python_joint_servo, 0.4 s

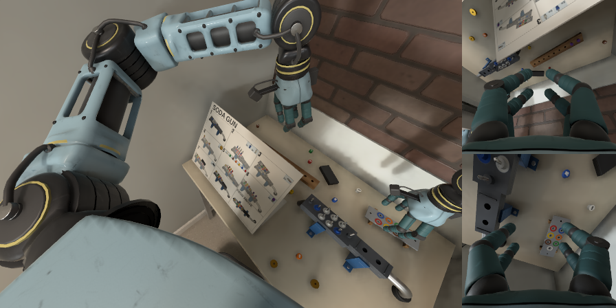R joints 107 58 -124 98 97 -69 32, 482 -308 997, -1 1 -100, 100 6 -1, 69, tips 19 -43 131, 19 42 131, -19 42 131, -19 -42 131. L joints 106 37 -85 103 -79 86 107, 475 66 1211, 18 -21 -96, 77 64 0, 19, tips 19 18 131, 19 -18 131, -19 -17 131, -19 17 131. Torso joints 802. Base. Camera 119 36 1494, 52 31 -80, 50 -86 0
right.servo_j([1.860, 1.009, -2.163, 1.705, 1.698, -1.209, 0.567])
right.gripper.move(0.069)
right.move_thumb(0.019, -0.043, 0.131)
right.move_index(0.019, 0.042, 0.131)
right.move_middle(-0.019, 0.042, 0.131)
right.move_ring(-0.019, -0.042, 0.131)
left.servo_j([1.851, 0.646, -1.486, 1.796, -1.379, 1.499, 1.876])
left.gripper.move(0.019)
left.move_thumb(0.019, 0.018, 0.131)
left.move_index(0.019, -0.018, 0.131)
left.move_middle(-0.019, -0.017, 0.131)
left.move_ring(-0.019, 0.017, 0.131)
torso.move(0.802)
base.move(0.000, 0.000, 0.000)

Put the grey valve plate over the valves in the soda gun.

right.servo_j([1.643, 0.919, -2.136, 1.291, 1.775, -1.091, 0.486])
right.move_index(0.019, 0.043, 0.131)
right.move_middle(-0.019, 0.043, 0.131)
right.move_ring(-0.019, -0.043, 0.131)
left.servo_j([1.852, 0.646, -1.486, 1.796, -1.378, 1.501, 1.877])
left.move_ring(-0.019, 0.018, 0.131)
